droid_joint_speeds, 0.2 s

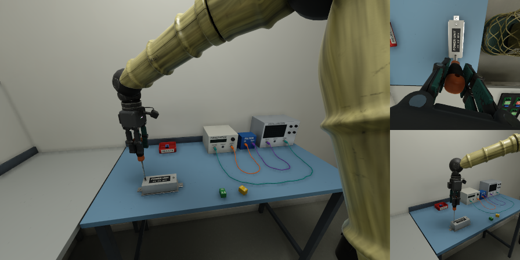R joints 154 2 43 96 160 67 155, 640 109 219, 1 1 -100, -95 30 -1, 31. Torso joints 457. Base. Camera 141 -17 483, 91 -17 -39, -18 -98 0

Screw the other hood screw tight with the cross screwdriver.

[-0.09, 0.15, 0.20, -0.05, -0.22, 0.16, 0.14, 0.81, 0.004, 0.000, 0.000, 0.00]
